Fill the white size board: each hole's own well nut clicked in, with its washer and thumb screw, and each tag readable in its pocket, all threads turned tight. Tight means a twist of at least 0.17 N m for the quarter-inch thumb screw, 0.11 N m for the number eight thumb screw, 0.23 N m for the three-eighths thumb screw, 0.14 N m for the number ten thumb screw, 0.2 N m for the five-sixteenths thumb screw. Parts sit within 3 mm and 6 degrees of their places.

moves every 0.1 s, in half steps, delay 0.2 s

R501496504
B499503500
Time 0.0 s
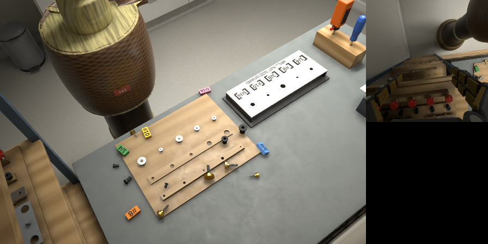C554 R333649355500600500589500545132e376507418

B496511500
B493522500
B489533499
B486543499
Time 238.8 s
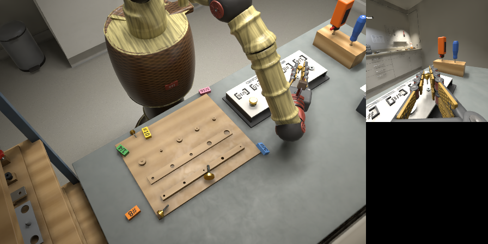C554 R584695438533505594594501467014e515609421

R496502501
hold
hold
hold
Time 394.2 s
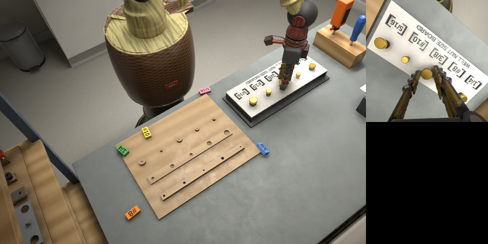C554 R570702432501600500522500597040e504557466

R498498500498380500500
R498496502500382498500
R498496502500382500500
R496496501500382500500
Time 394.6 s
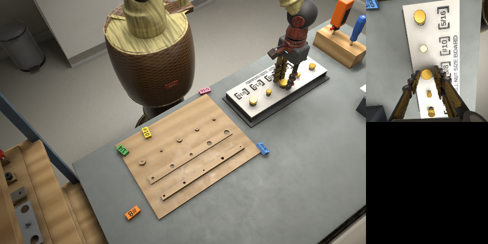C554 R570702432500600500443500582040e504557466

R496496501500382500500
R498496500500382498500
R498496500500382498500
R496496503500382500500
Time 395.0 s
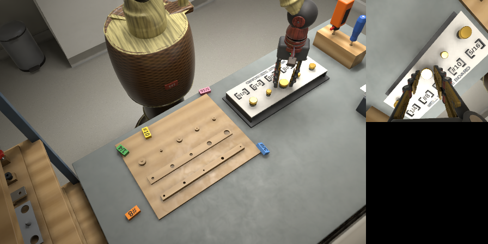C554 R570702432500600500401500514040e504557466

R496496503500388500460
R498496500500420500500
R498498500500458498500
hold
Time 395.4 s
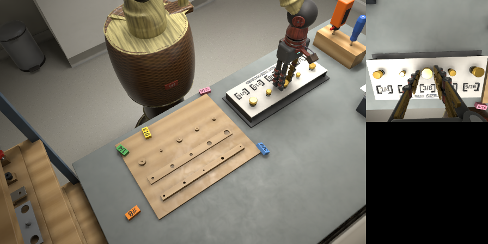C554 R570702432500600500422500438040e504557466

R496498501500496500500
R496498501
hold
hold
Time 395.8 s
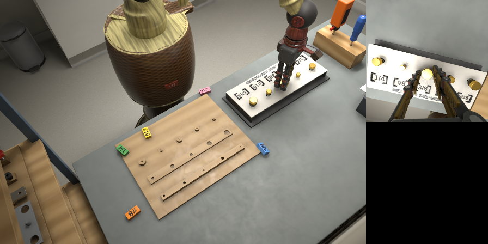C554 R570702432501600500435501424033e504557466

hold
hold
R498498502500548500500
R498498502500594500500
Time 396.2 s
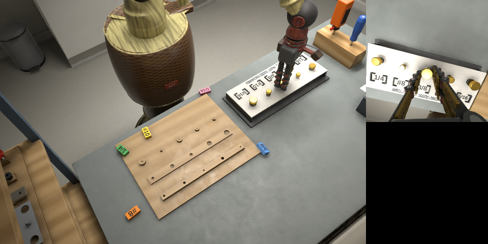C554 R570702432500600500435500424032e505557466

R498498502500618500500
R498498500500620500500
R498498500500620500500
R496498501500620500500
